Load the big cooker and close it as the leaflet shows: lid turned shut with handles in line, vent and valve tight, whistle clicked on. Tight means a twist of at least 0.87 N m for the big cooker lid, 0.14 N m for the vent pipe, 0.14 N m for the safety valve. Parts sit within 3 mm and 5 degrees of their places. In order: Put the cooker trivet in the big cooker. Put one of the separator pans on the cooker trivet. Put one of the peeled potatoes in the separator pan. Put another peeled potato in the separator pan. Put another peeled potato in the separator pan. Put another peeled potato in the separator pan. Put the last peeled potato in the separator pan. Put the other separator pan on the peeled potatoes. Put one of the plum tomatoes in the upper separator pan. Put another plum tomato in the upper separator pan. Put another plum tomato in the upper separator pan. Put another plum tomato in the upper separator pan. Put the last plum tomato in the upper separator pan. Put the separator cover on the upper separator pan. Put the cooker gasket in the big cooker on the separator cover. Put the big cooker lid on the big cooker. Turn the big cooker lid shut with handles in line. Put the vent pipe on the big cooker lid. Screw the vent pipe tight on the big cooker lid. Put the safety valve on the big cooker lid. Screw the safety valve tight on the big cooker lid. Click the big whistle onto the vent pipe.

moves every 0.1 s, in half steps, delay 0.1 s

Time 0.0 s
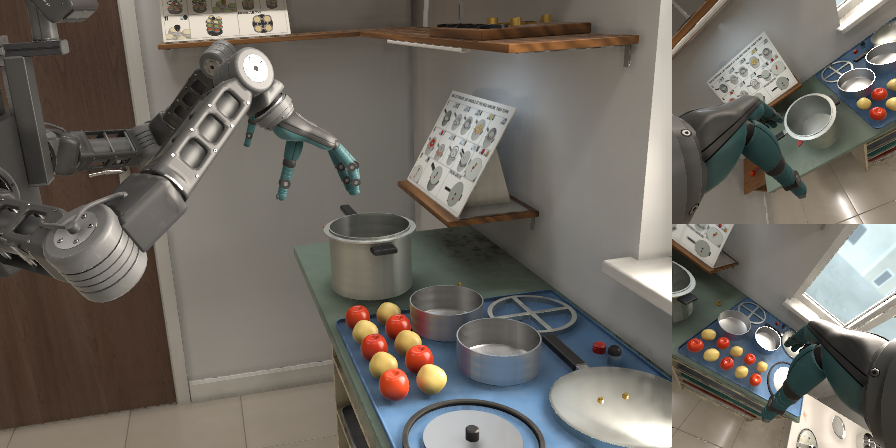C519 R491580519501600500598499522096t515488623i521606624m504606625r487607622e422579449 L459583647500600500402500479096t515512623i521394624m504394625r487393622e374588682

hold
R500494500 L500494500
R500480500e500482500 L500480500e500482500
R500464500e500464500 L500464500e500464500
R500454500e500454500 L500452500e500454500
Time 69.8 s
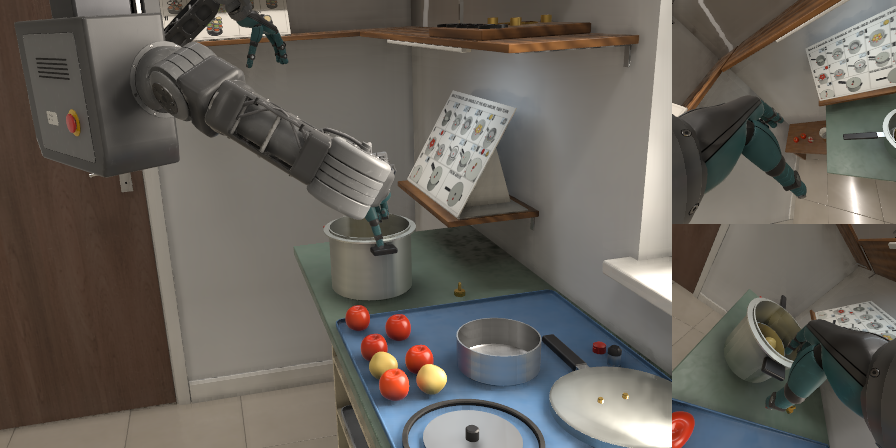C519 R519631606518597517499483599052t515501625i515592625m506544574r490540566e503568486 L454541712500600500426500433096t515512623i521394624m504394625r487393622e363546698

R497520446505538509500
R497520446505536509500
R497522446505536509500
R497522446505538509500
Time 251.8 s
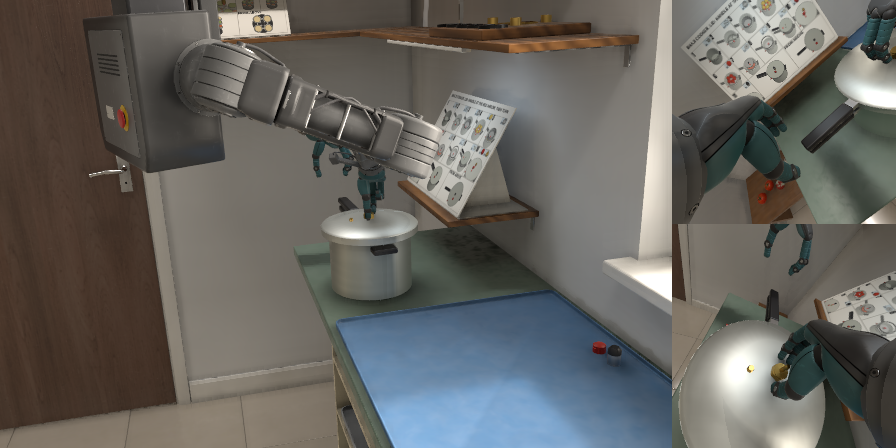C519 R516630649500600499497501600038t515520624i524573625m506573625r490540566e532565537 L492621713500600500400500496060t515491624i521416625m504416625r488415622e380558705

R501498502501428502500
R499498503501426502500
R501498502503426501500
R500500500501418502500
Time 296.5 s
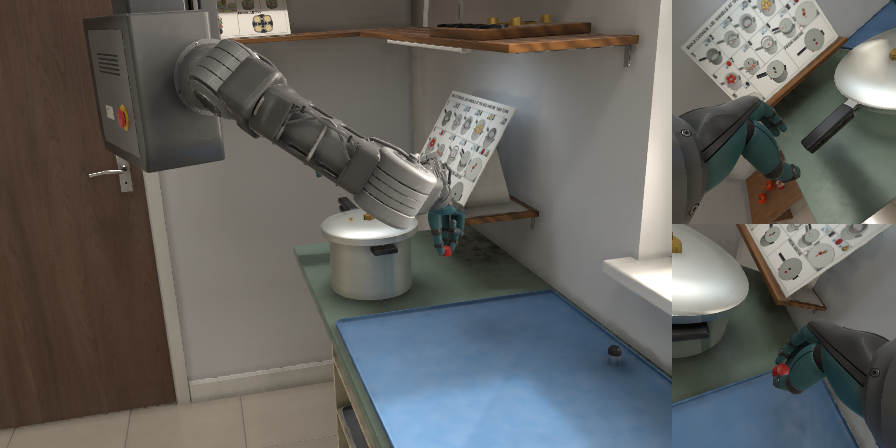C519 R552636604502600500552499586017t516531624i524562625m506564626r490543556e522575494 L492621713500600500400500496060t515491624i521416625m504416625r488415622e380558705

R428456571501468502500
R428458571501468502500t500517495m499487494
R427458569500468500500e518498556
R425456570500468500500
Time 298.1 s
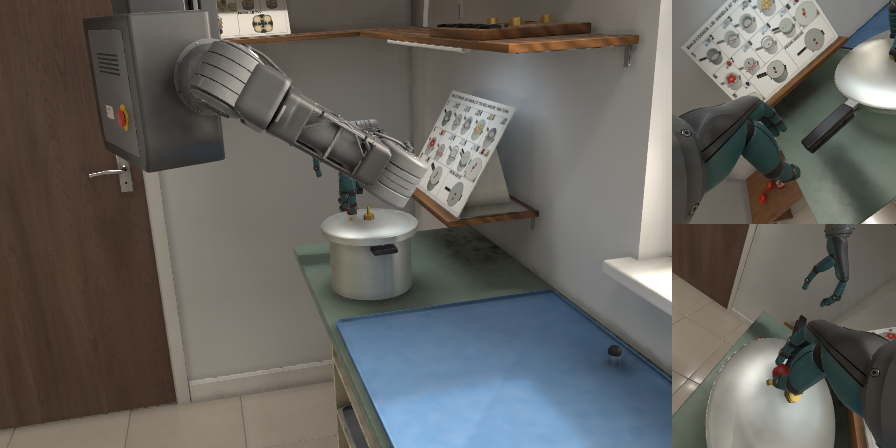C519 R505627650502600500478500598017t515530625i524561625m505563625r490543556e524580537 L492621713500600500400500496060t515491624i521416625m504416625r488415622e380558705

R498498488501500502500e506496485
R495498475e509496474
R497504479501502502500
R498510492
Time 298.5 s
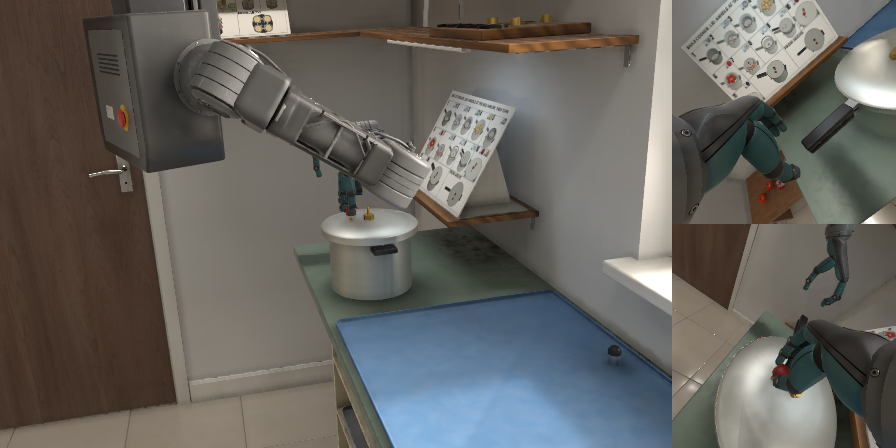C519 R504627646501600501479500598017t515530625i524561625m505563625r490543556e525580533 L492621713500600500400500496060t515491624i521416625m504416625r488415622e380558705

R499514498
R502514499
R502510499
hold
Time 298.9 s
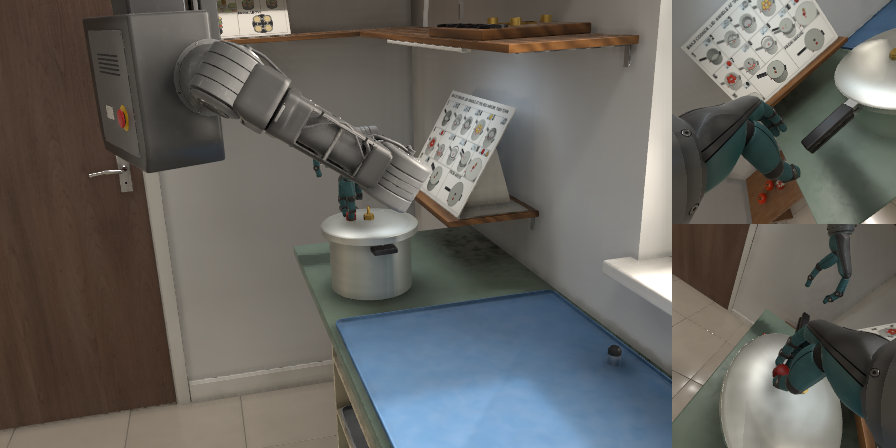C519 R504629646501600501479499598016t515530625i524560625m505563625r490543556e524581533 L492621713500600500400500496060t515491624i521416625m504416625r488415622e380558705

Rt499518495i499496499
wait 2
R501504502
R502504503
R502504503
R503506505
hold
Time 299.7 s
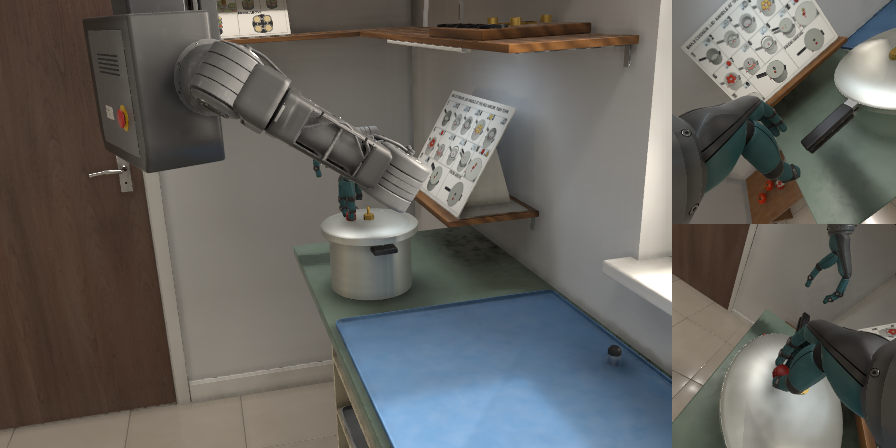C519 R504629646501600501479499598017t516529625i524560625m505562624r490543556e524581533 L492621713500600500400500496060t515491624i521416625m504416625r488415622e380558705

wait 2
R503502501
R501502497500506500500t498520494i499498499m501490496
R501502497500536500500
R499504498499570498500
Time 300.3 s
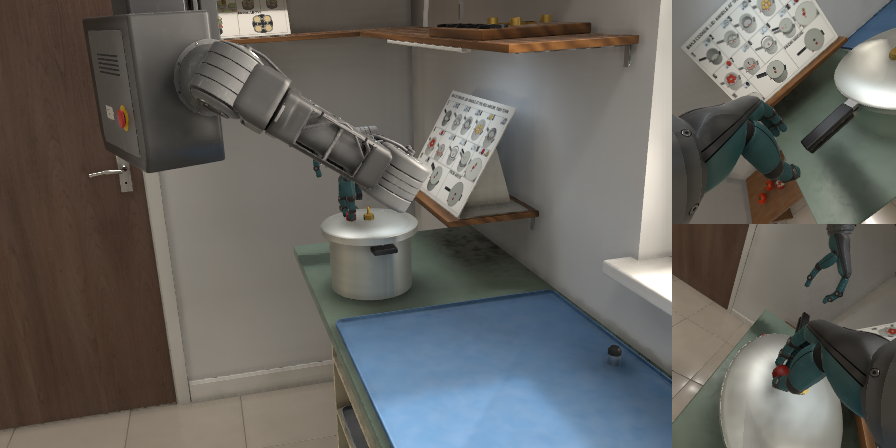C519 R504629646501600501484499599017t515529625i524560625m506562625r490543556e523582532 L492621713500600500400500496060t515491624i521416625m504416625r488415622e380558705

R500504500499588498500
R500504500500588500500
R502500499500560500500t502518494i499496499m499487494
R501494497
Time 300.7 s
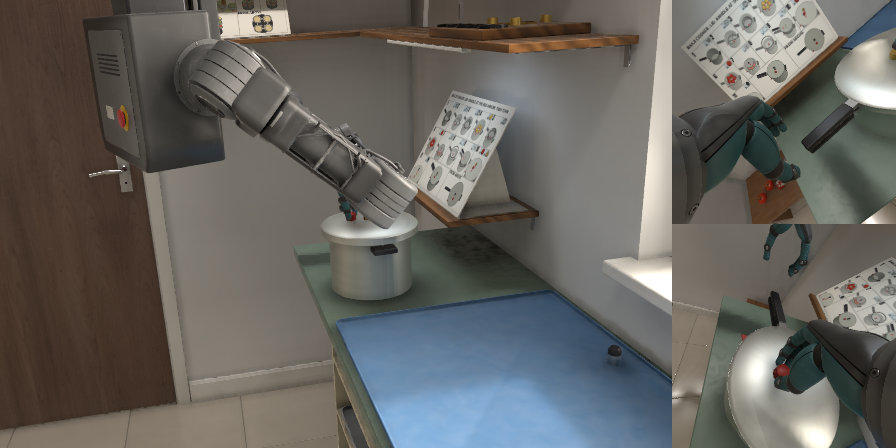C519 R504629646500600501542499591017t512530625i524560625m507564625r490543556e516590535 L492621713500600500400500496060t515491624i521416625m504416625r488415622e380558705

R501494497499506498500
hold
hold
R504496500t501510498i499497499m499492497
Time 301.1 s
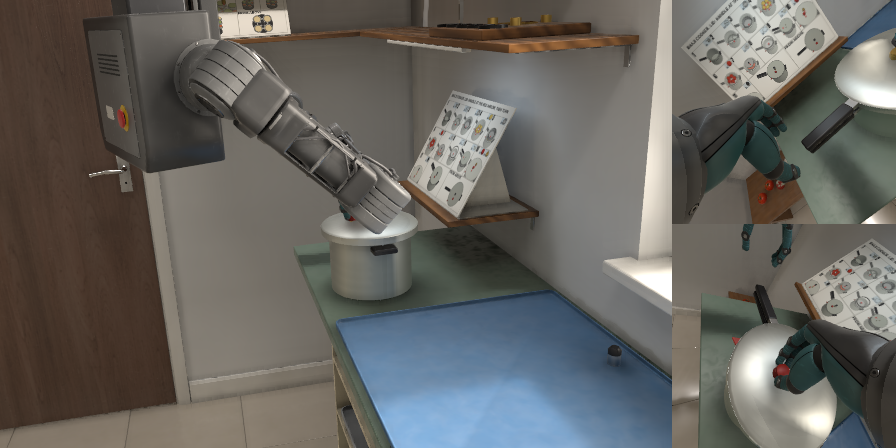C519 R504629646501600500547499588017t513531624i524561625m507565625r490543556e516590535 L492620713500600500400500496060t515491624i521416625m504416625r488415622e380558705

R506496499500492500500t500501500i500499500m500499500
R508498498500456500500t500498500i500502500m500502500
R506498499500420500500t499497500i500504500m500504500
R506498499500406500500t499493500i500508500m500507500r500499502
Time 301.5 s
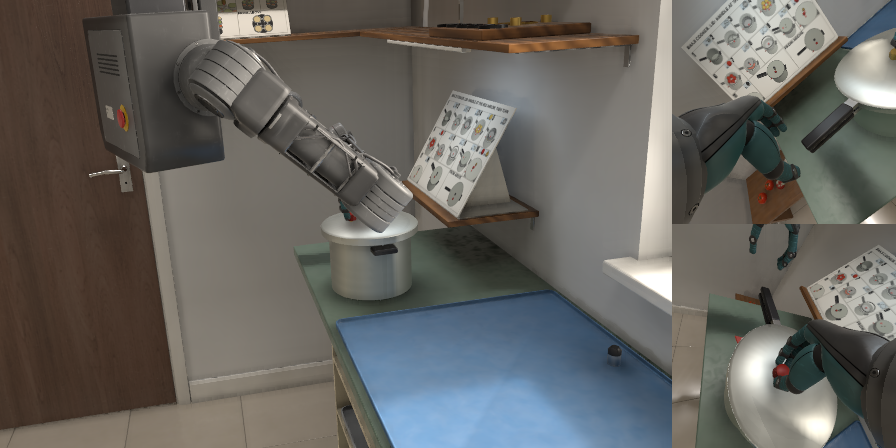C519 R504629646501600500534500594020t514529625i524562625m507566626r490543556e518589534 L492620713500600500400500496060t515491624i521416625m504416625r488415622e380558705

R503496501501408502500t501494500i499507500m500505500r500499505
R501496502501410502500t501497500m499501500r500499505
R503498501501412502500t501500499i500501500r500499506e523456533
R501498502501410502500r500499505
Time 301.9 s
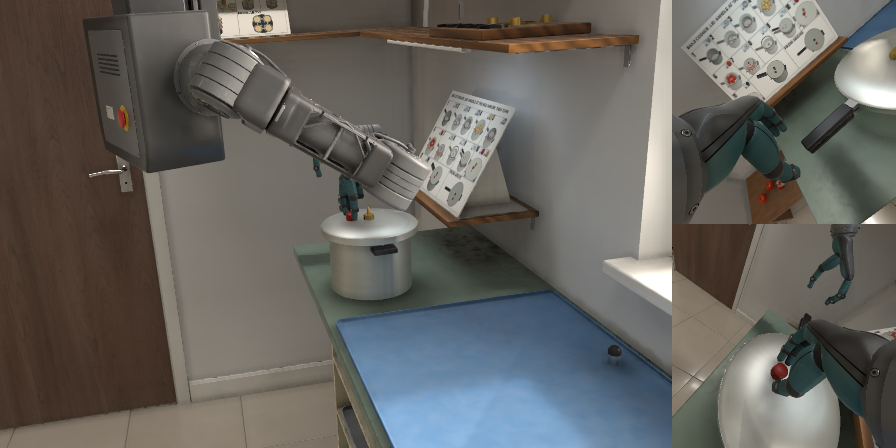C519 R505629646501600500460501592033t514523625i523571625m507571626r490541561e526577536 L492621713500600500400500496060t515491624i521416625m504416625r488415622e380558705

R501496502501406502500r500499504
R499498503501400502500t501500500
R499498503500398500500e481470593
R501498502500396500500
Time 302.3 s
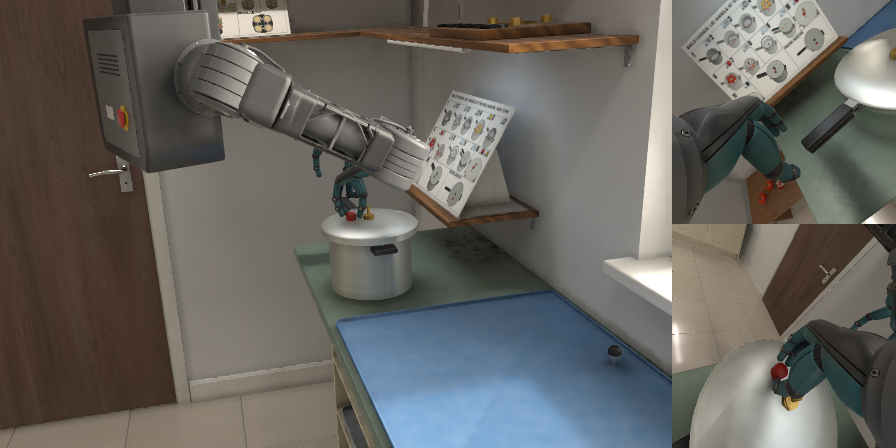C519 R505629646501600501414501551031t514524624i524570625m506570626r490540566e525574547 L492621713500600500400500496060t515491624i521416625m504416625r488415622e380558705

R501498502499394498500
R498500501497394499500e453456607
R498500501497394499500e447446601
R503498501499404498500
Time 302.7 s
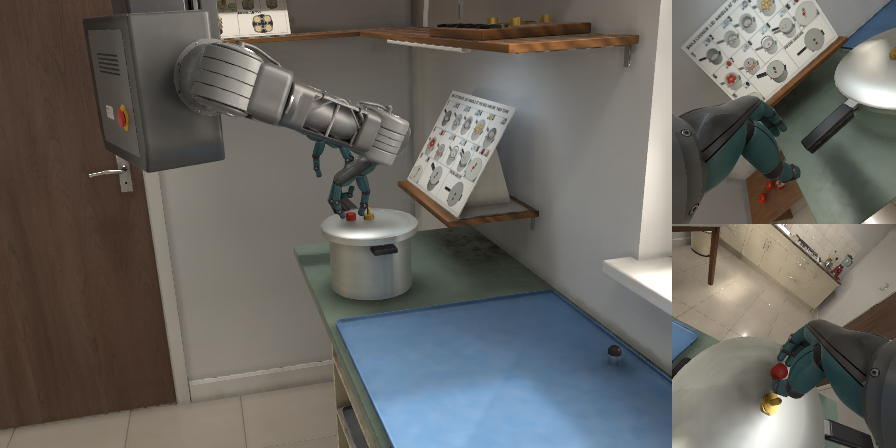C519 R504629646500600501403501476031t515524624i524570625m506570626r490540566e518566569 L492621713500600500400500496060t515491624i521416625m504416625r488415621e380558705

R502498499499442498500
hold
R503500498
R500500500499500498500
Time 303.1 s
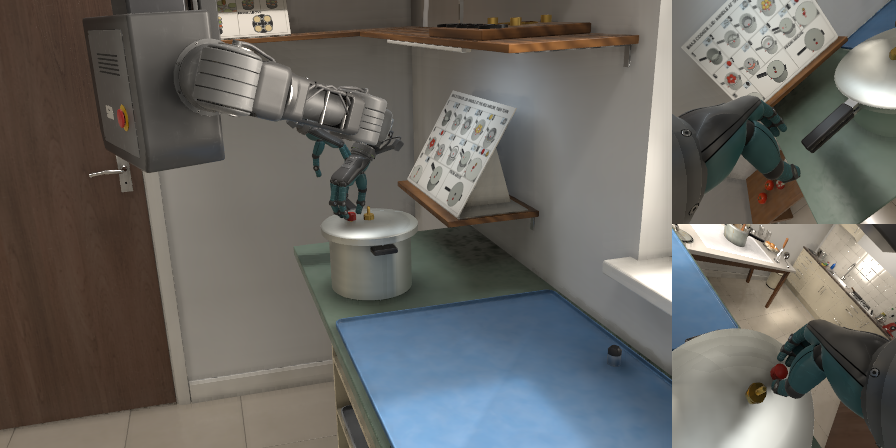C519 R505628646500600501423501436031t515524624i524570625m506570626r490540566e511561579 L492621713500600500400500496060t515491624i521416625m504416625r488415622e380558705

R498500501
R500500500t500501500i500499500m500498500
R503502501t500505500i500495500m500494500
R502506503
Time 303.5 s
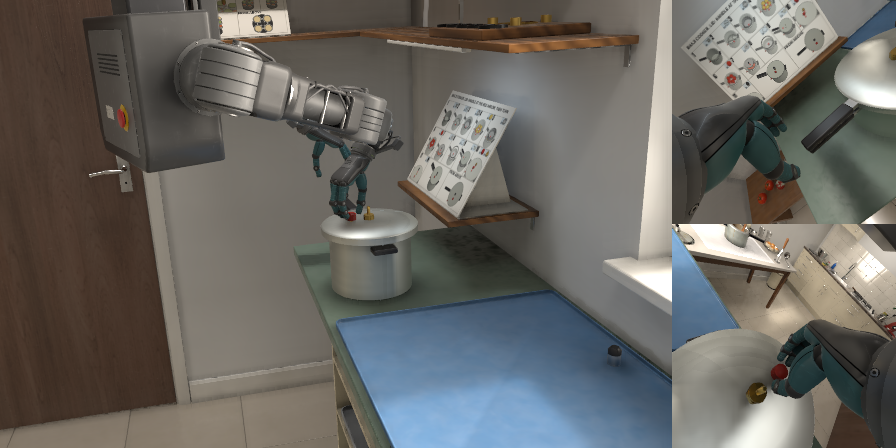C519 R505628646501600500423501436030t515524624i524570625m506569626r490540566e510561580 L492621713500600500400500496060t515491624i521416625m504416625r488415622e380558705

R499508503t500504500i500495500m500494500
Rt500504500i500498500m500500499
Rt500501500m500498499
Rt500507498i499496499m500495498r500500499
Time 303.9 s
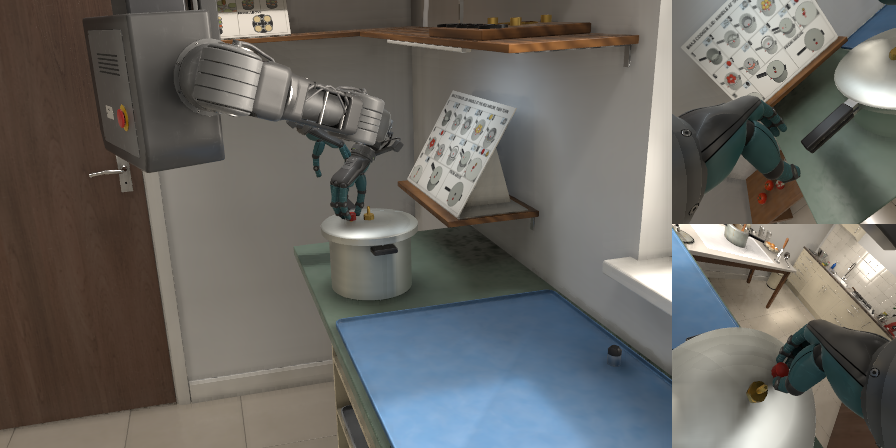C519 R505629646501600500423501436021t515530624i524566626m506566626r490540566e509561580 L492621713500600500400500496060t515491624i521416625m504416625r488415622e380558705

R501500502500526500500t501514495i498492497m500491496r500500497
R503500501502568499500t502517494i498490497m500489496e547514448
R503500501502598499500r500500497
R503500501500606500500i498489497r500500497
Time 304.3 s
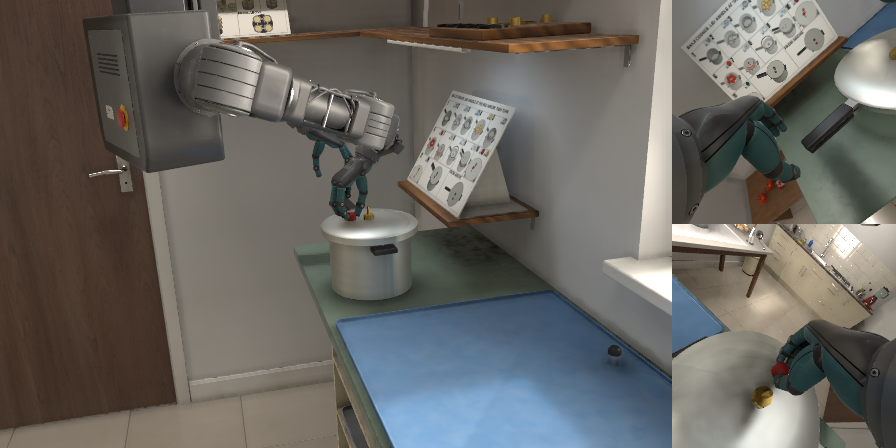C519 R505629646502600500404502473017t515532623i524565625m506564625r490540563e517564571 L492621713500600500400500496060t515491624i521416625m504416625r488415622e380558705

R503500501501608502500e556526395
R501500502503608501500t501516495r500500497
R501500502503604501500
R501502502503598501500r500501497e530504414
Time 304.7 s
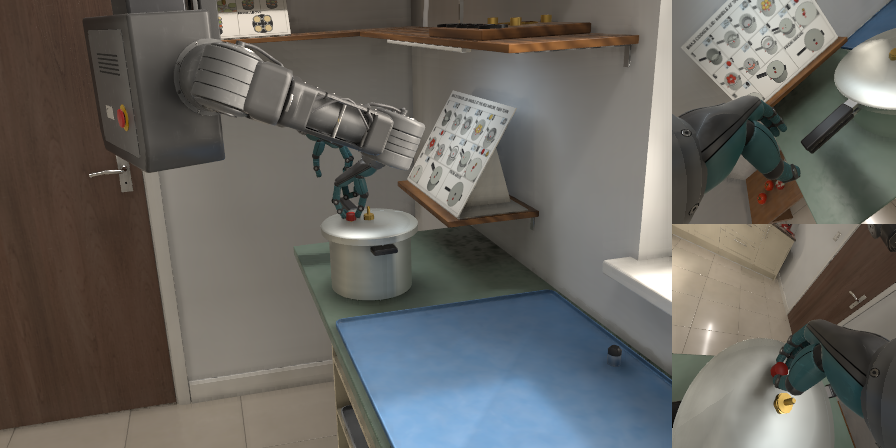C519 R505629646501600500413501549017t516531624i524564625m507563625r490540559e527568549 L492621713500600500400500496060t515491624i521416625m504416625r488415622e380558705

R501502502503592501500
R501502502503588501500e510510441
R499502503501586502500i499491497r500501499e488546450
R499502503500586500500e466576460
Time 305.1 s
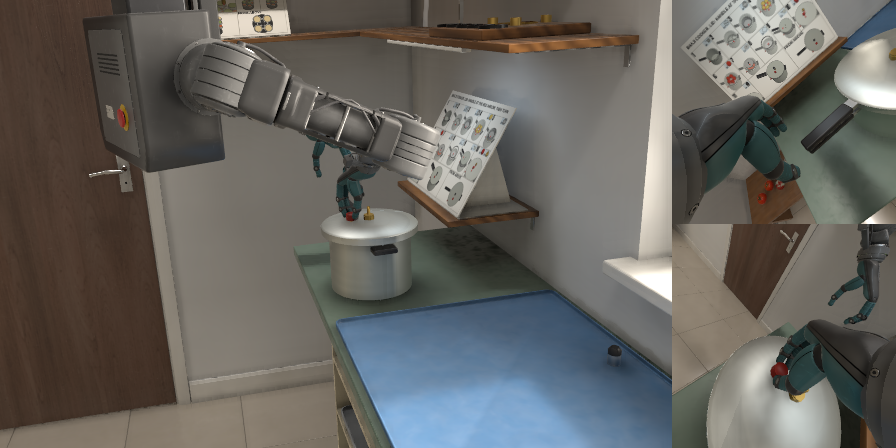C519 R505629646501600500461500592017t516531624i524563625m507562625r490541557e529572536 L492621713500600500400500496060t515491624i521416625m504416625r488415622e380558705

R499502503502588499500
R501502502502592499500i498492498r500501499e460558490
R502502503501598497500
R502502503501586497500
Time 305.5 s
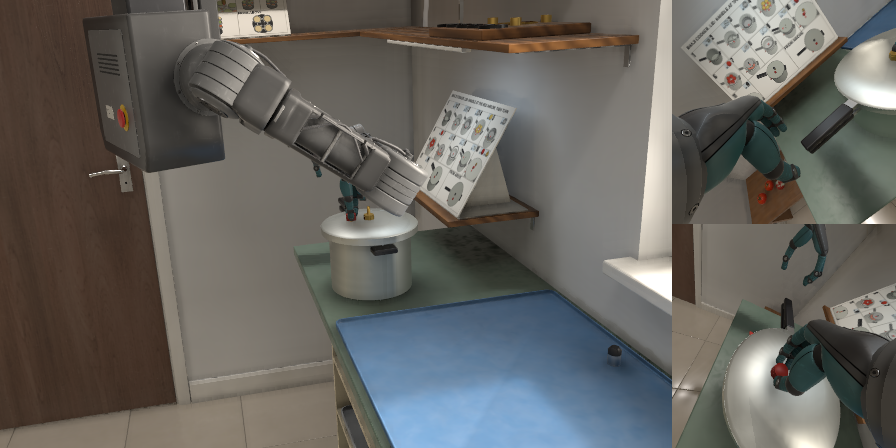C519 R505629646500600500527500596017t514530624i524563625m507562625r490543556e520585534 L492621713500600500400500496060t515491624i521416625m504416625r488415622e380558705

R502502503502548499500
hold
hold
hold
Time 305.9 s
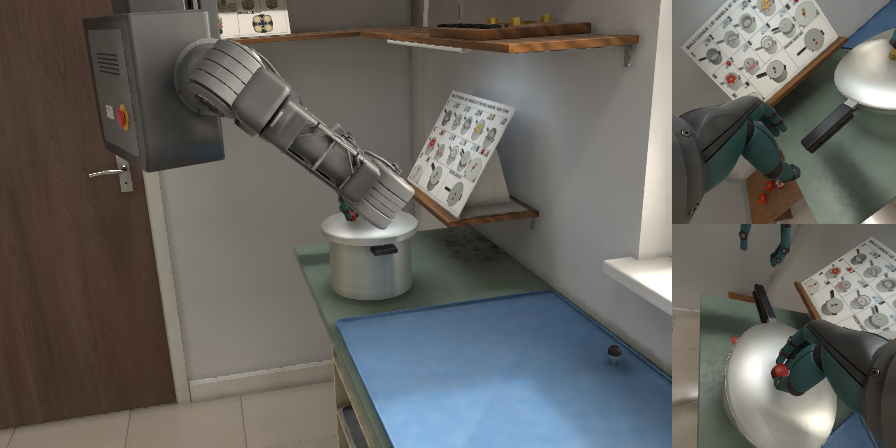C519 R505629646500600500547500588017t513530624i524562625m506562624r490543556e517588535 L492621713500600500400500496060t515491624i521416625m504416625r488415622e380558705

R504498502t502511497i499497499m500496499
R504496502499492498500t500501500i500499500m500499500
R502496503499456498500t500498500i500502500m500502500
R501498502500418500500t500496500i500504500m500504500
R503498501500406500500t500497500i500505500m500505500
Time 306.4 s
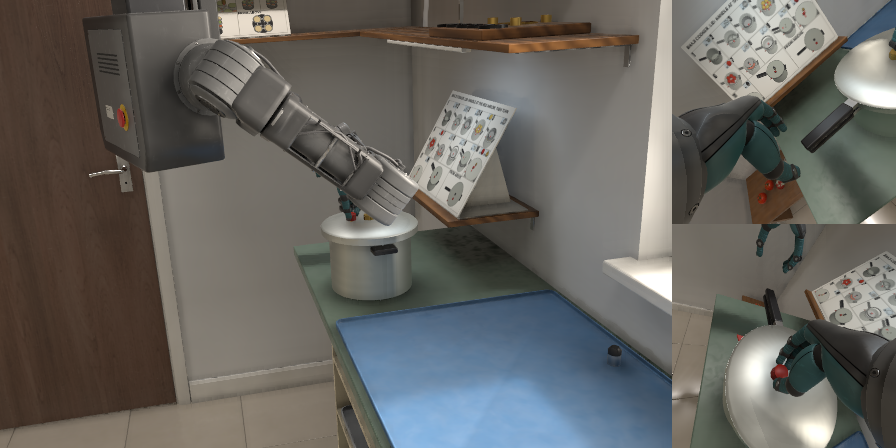C519 R505629646501600500517500599023t514526624i524564625m506564625r490543556e521584533 L492621713500600500400500496060t515491624i521416625m504416625r488415622e380558705

R504498500503408501500
R501498502501412502500i500503500m500503500r500499504
R500498500501414502500t501499500m500502500r500499505e521458534
R501498502501414502500m500502500r500499505
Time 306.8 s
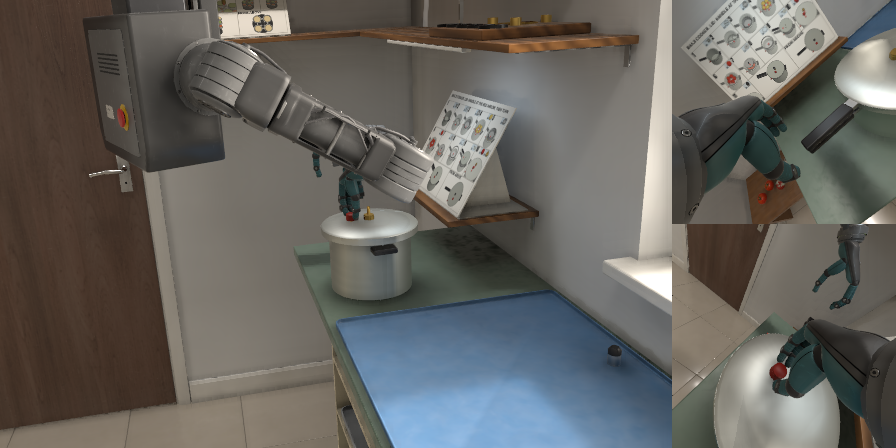C519 R505629646501600500453500588029t514524624i524569625m506568625r490542559e527575537 L492621713500600500400500496060t515491624i521416625m504416625r488415621e380558705

R503498501500408500500i500501500r500499505
R498498501498402501500r500499505
R498498501498398501500r500499504e479474592
R500500500500394500500
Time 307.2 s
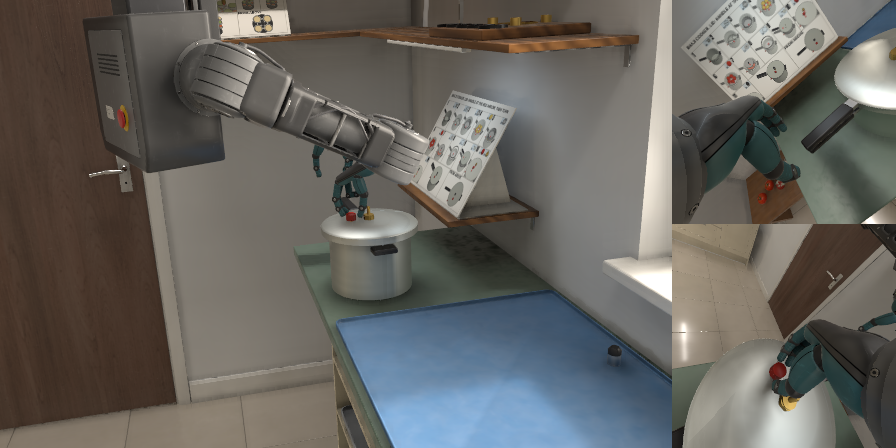C519 R505629646501600500407501536031t515524624i524569625m506570625r490541565e525571552 L492620713500600500400500496060t515491624i521416625m504416625r488415622e380558705

R501500502500394500500
R498500501497394499500e448464607
R498498501499394498500
R500498500499400498500
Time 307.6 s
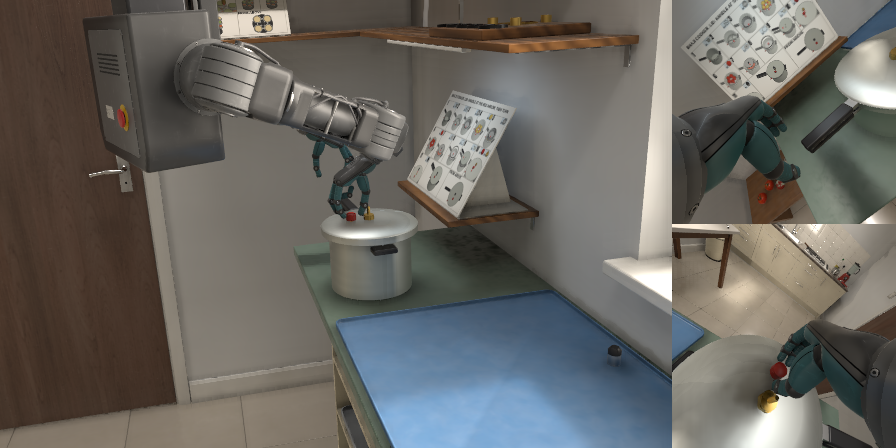C519 R505629647500600501405501469031t515524624i524570625m506570625r490540566e518566569 L492621713500600500400500496060t515491624i521416625m504416625r488415622e380558705

R502500499497438499500
R502500499498476497500
R503500498498496497500
R500500500
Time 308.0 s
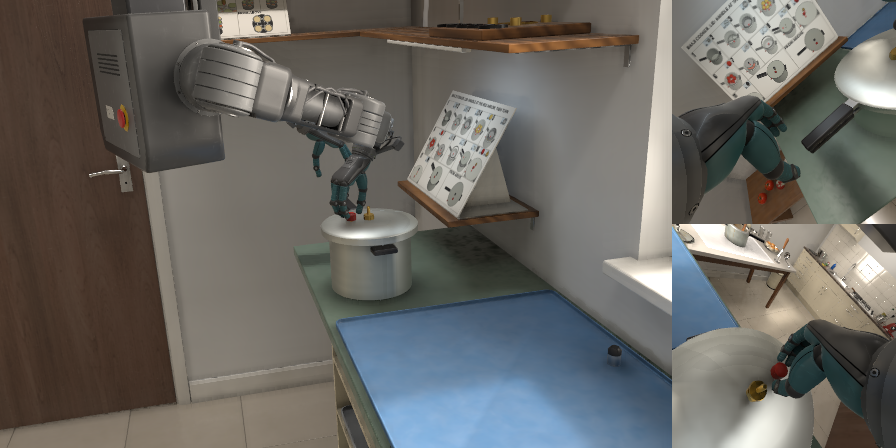C519 R505628646500600501424501436031t515524624i524570625m506570625r490540566e510562580 L492621713500600500400500496060t515491624i521416625m504416625r488415621e380558705

hold
Rt500505500i500496500m500496500
R500504500
R501508502t500505500m500496500
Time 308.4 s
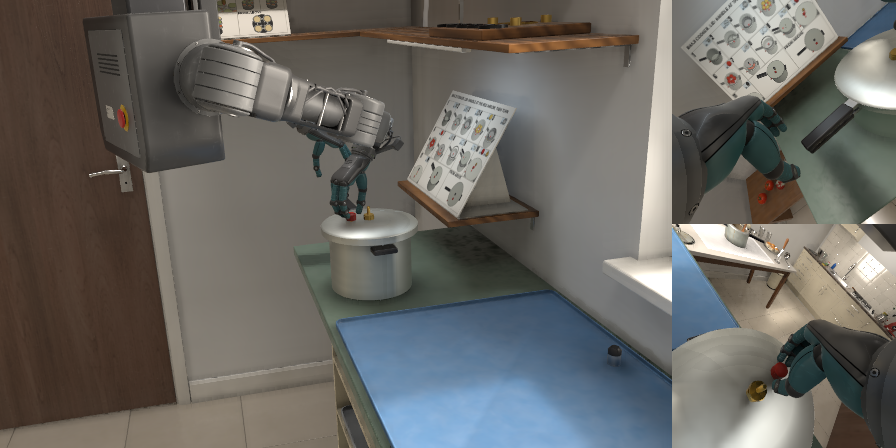C519 R505629646501600500423501436026t515526624i524568625m506568625r490540566e509562580 L492621713500600500400500496060t515491624i521416625m504416625r488415622e380558705

Rt500504500i500501500m500501500
Rt501503499i500499500m500499500
Rt501509497i499495499m500495498r500500498
R500502500500506500500t502515495i499491498m499491497r500500497
R500502500502544499500t501515495i499490498m499491497e533508465
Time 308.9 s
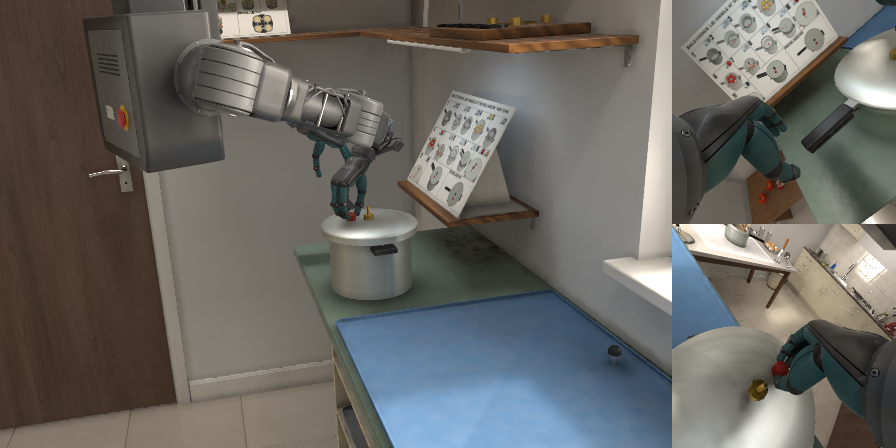C519 R505629647501600500423501436019t515533623i524567625m506566625r490540565e509562581 L492621713500600500400500496060t515491624i521416625m504416625r488415622e380558705

R500502500502584499500t501515495i499490497m500491497r500500497
R502502499500602500500t501515495r500500497
R500502500501606502500e557532399
R500502500501606502500r500500497
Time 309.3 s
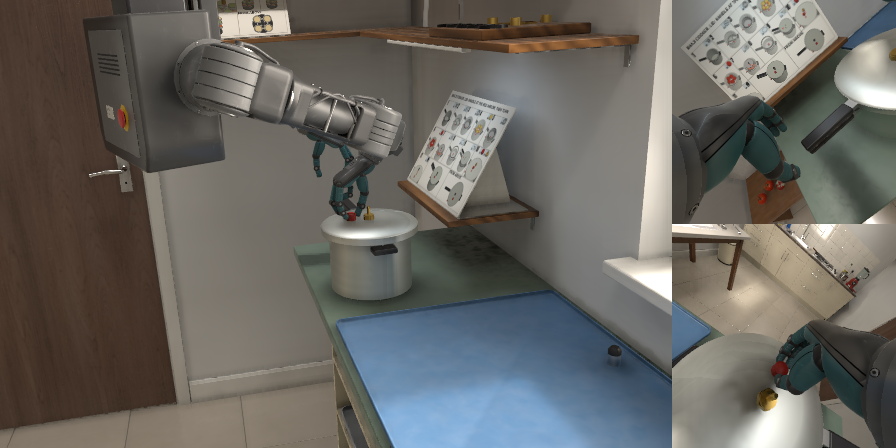C519 R505630647502600500400502491017t515533623i525566625m507564624r490540561e521567563 L492621713500600500400500496060t515491624i521416625m504416625r488415622e380558705

R500502500501606502500
R499502503503602501500
R499502503503600501500t502516495m499493498r500501498
R498502504503596501500
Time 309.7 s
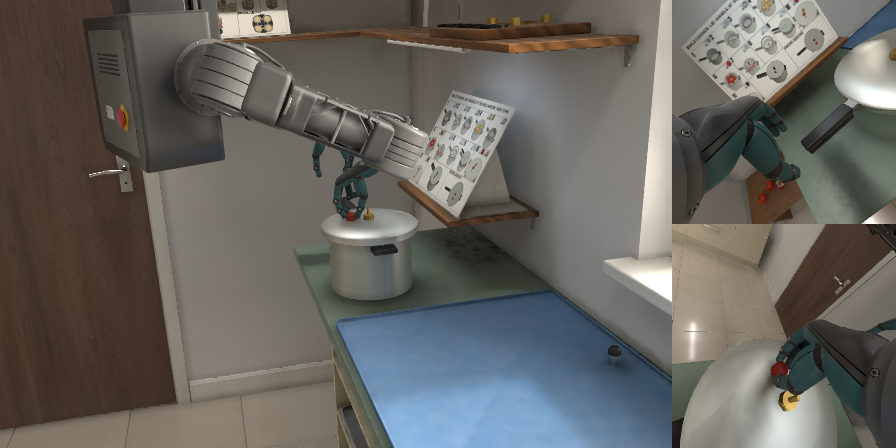C519 R505630646501600500422501562017t515533623i525565625m507564624r490540558e528571543 L492621713500600500400500496060t515491624i521416625m504416625r488415622e380558705

R496502505503592501500e488544442
R496502505502592499500m500496498r500501499e460578454
R496502505500594500500
R498504505502594499500e459556489
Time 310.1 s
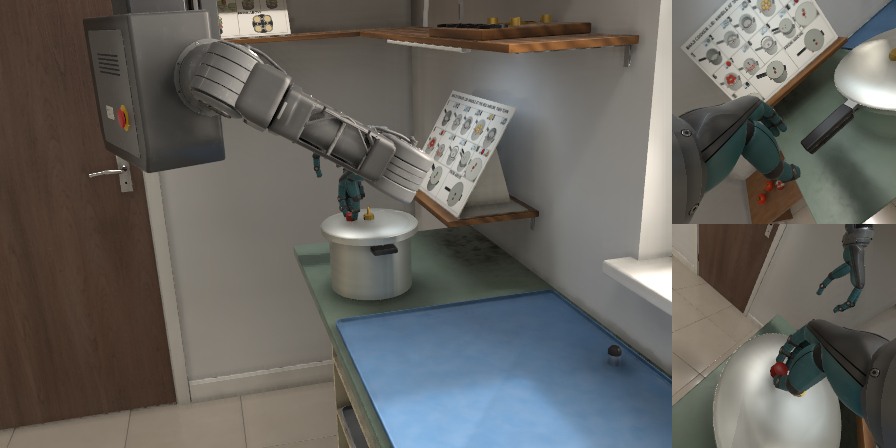C519 R505629646501600499480501598017t514531624i524564624m506562624r490542556e523582533 L492621713500600500400500496060t515491624i521416625m504416625r488415622e380558705

R499504507502598499500
R499502507502592499500t504518494i498494499m500497499r500501499
R501502506503556498500
hold
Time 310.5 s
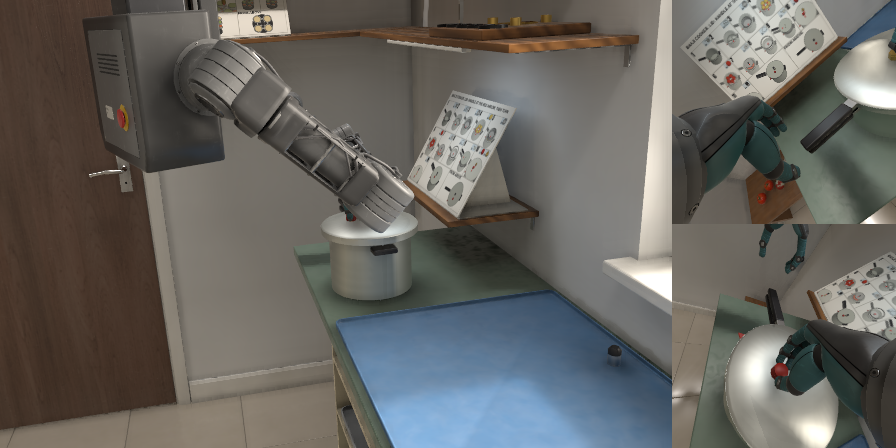C519 R505629646500600500543500590017t513531624i524563624m506562624r490543556e515592535 L492621713500600500400500496060t515491624i521416625m504416625r488415622e380558705

R501502506501504497500
hold
Rt506519494
Rt504513497i499497499m500498500
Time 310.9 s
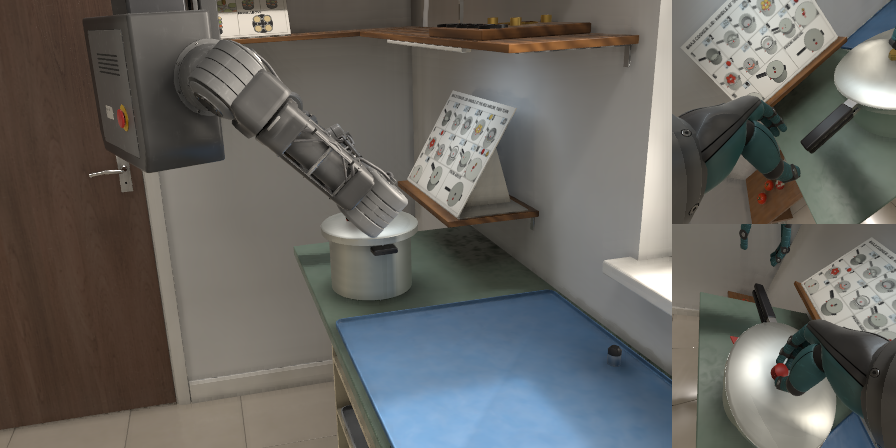C519 R505629646501600500547499588017t513530624i524563625m506562624r490543555e514592535 L492621713500600500400500496060t515491624i521416625m504416625r488415622e380558705

R503498505t501503500i500499500m500499500
R503496505500486500500t500499500i500502500m500502500
R500498504500448500500t500497500i500504500m500504500
R501500502500414500500t500497499i500505500m500505500
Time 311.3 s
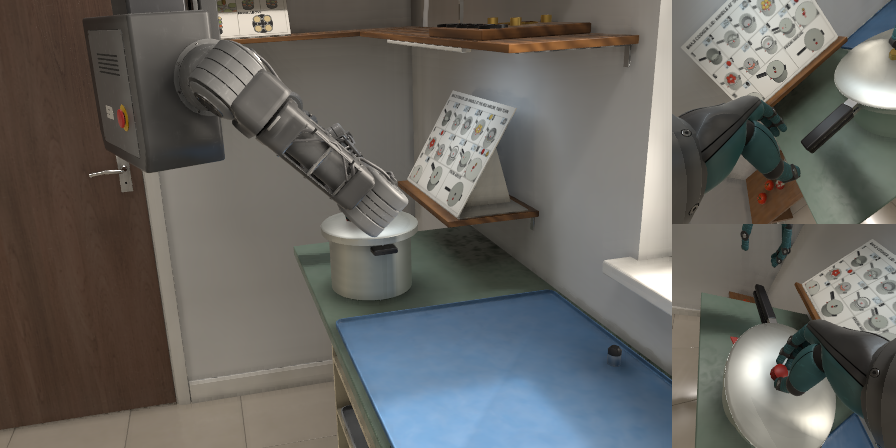C519 R505629646501600500543499590020t512528625i524563625m506563624r490543555e515591535 L492621713500600500400500496060t515491624i521416625m504416625r488415622e380558705

R503498501500404500500i500503500m500503500
R504498502501404502500
R501498502501406502500t501499500i500501500m500501500r500498504
R501498502501408502500t502499501m500502501r500497506e519460542
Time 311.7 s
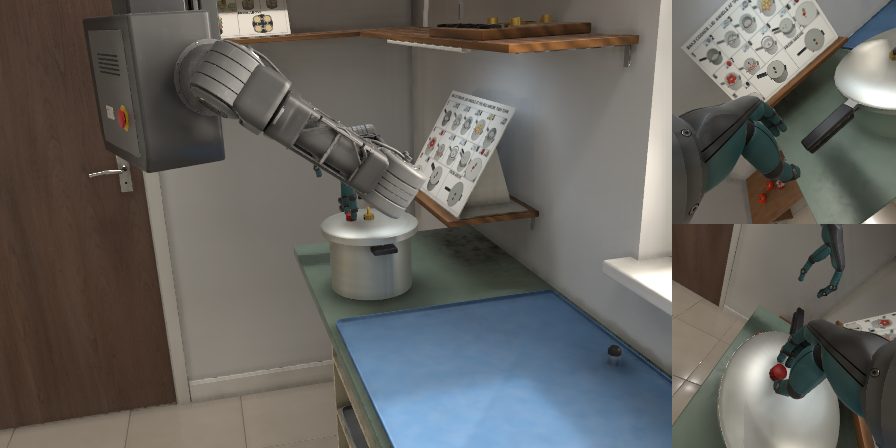C519 R505629647501600500471500596027t513525624i524568625m506567624r490543555e524580535 L492621713500600500400500496060t515491624i521416625m504416625r488415622e380558705

R501498502501406502500i500502501r500497507
R501498502500402500500m500502501r500499506
R498498501498398501500r500500504e487472588
R499498503498396501500r500500503
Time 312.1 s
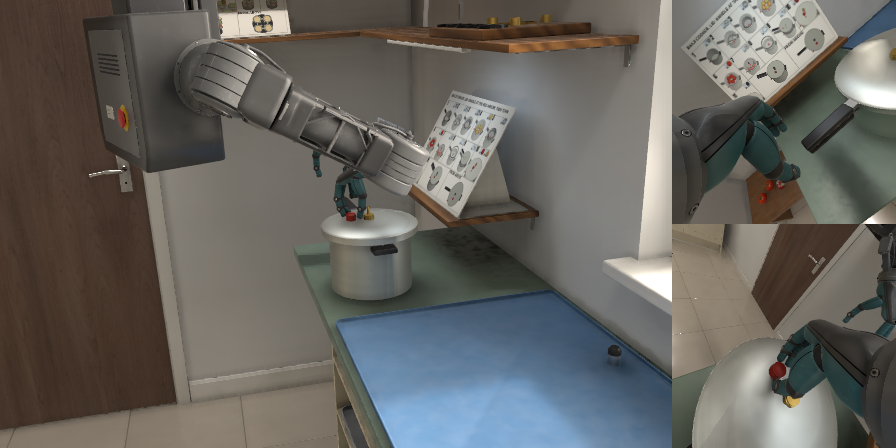C519 R505629646501600501415501553030t514524625i524570626m506569625r490540564e524574550 L492621713500600500400500496060t515491624i521416625m504416625r488415622e380558705

R501498502500394500500e468460606
R498500501500394500500r500500501
R498500501499394498500e450450606
R500500500497394499500
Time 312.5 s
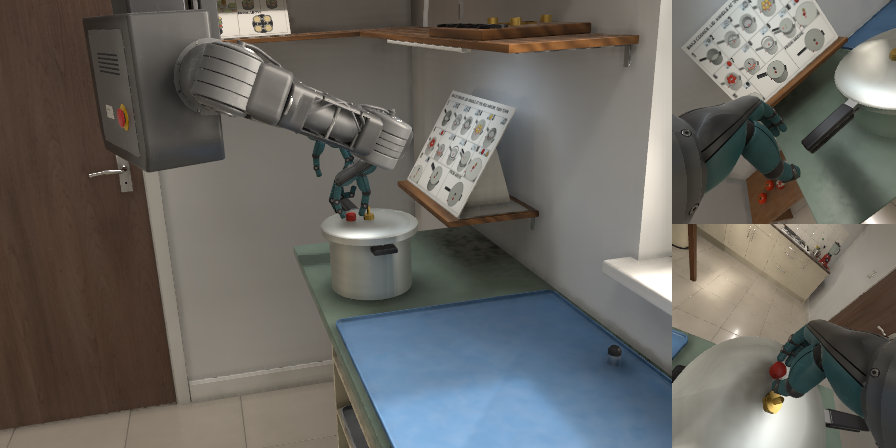C519 R505629647500600501402501478031t514524625i524570626m506570625r490540566e516565571 L492620713500600500400500496060t515491624i521416625m504416625r488415622e380558705

R503496501497418499500
R500498500499460498500
R501500497498488497500
hold
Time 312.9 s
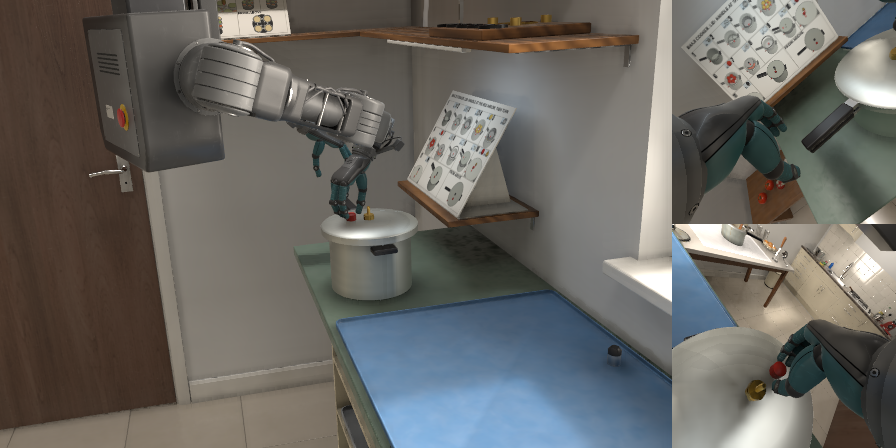C519 R505629647500600501423500436031t514524625i524570626m506570625r490540566e509561580 L492621713500600500400500496060t515491624i521416625m504416625r488415622e380558705

hold
R502506499t501506500i500494500m500495500
R502508499
R500506500t500506500i500493500m500495500
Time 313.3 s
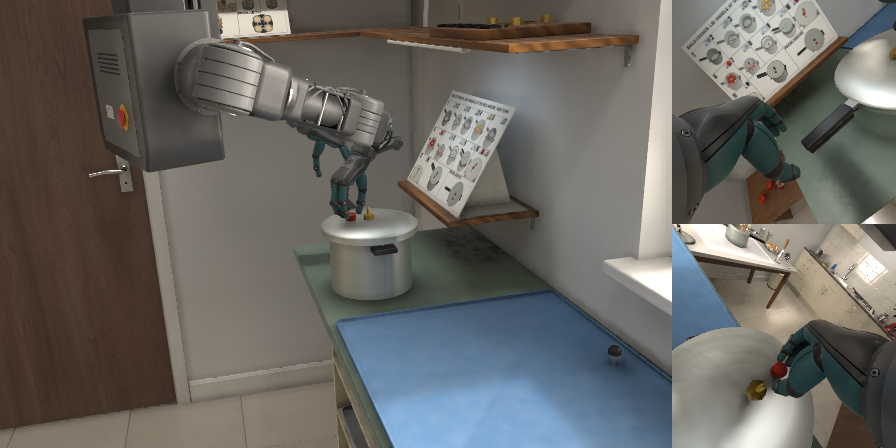C519 R505629647501600500424501436028t515525625i524569626m506569625r490540566e509561581 L492621713500600500400500496060t515491624i521416625m504416625r488415622e380558705

Rt500502499i500497499m500499499
Rt500507498i499495498m500497498r500501498
R503502501502508499500t501513495i498491497m500494497r500500497e510498494
R501502502502544499500t502517494i498489497m500491497r500500497e532506468
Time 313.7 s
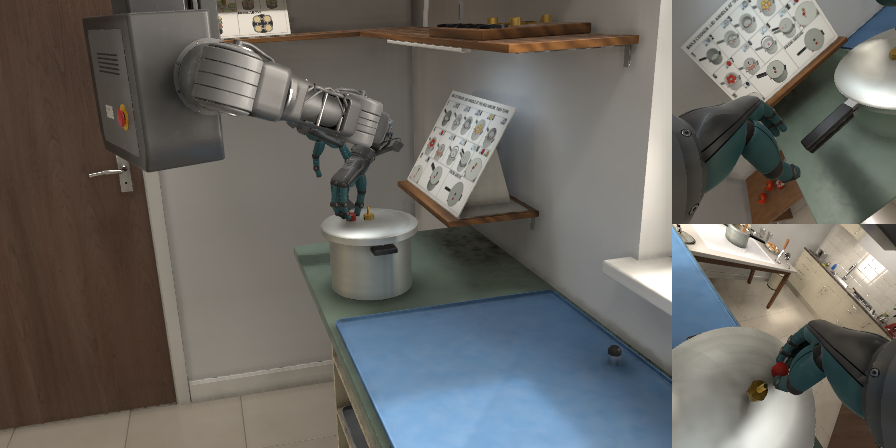C519 R505630646501600500423500436019t515531624i524566626m506566625r490540565e509561580 L492621713500600500400500496060t515491624i521416625m504416625r488415622e380558705

R501502502502584499500r500500497
R501500502500602500500i498488496r500500497
R501500502501606502500r500500497e559530398
R501502502503608501500i498488497r500500497
